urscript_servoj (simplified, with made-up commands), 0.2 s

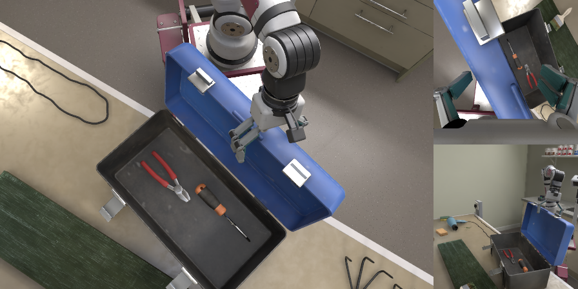R joints -72 -15 -59 102 -23 67 -173, 630 -28 1369, 35 -9 -93, 15 -98 15, 120. Torso joints 506. Camera 792 -175 2097, -24 6 -97, 18 98 2
servoj([-1.2576, -0.2541, -1.0377, 1.7841, -0.4070, 1.1654, -3.0217])
rq_move(0)
set_torso([0.506])

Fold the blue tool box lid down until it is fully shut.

servoj([-1.4620, -0.3334, -1.2560, 1.7145, -0.4415, 1.1831, -3.0193])
